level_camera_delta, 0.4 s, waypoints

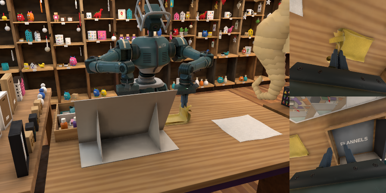R -89 450 1125, 0 100 1, -95 1 -30, 35. L 218 479 1215, -1 100 -1, -96 -1 -29, 4. Base. Camera 560, 0 33 94, 100 1 0

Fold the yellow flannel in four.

R500500500 L462498489499500500496
